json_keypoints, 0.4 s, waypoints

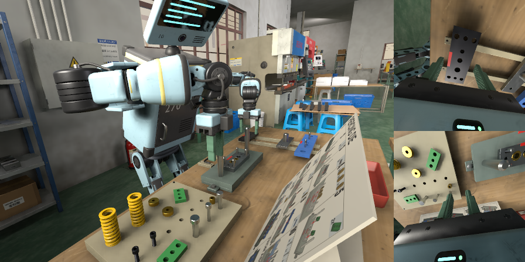R 479 -241 157, -1 0 -100, -9 100 0, 29. L 303 307 55, 0 0 -100, 100 9 0, 72. Base. Camera 784 -653 377, -64 71 -28, 75 66 -6
{"right": {"points": [480.5, -240.0, 277.0, 481.2, -265.1, 157.1, 476.9, -215.9, 156.9]}, "left": {"points": [302.8, 307.2, 175.4, 348.3, 311.6, 55.4, 256.9, 303.4, 55.5]}, "base": [0.0, 0.0, 0.000]}

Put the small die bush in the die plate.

{"right": {"points": [490.8, -280.1, 214.4, 492.9, -305.1, 94.5, 488.6, -255.9, 94.3]}, "left": {"points": [303.1, 305.9, 175.7, 348.7, 311.9, 55.7, 257.2, 303.5, 55.8]}}
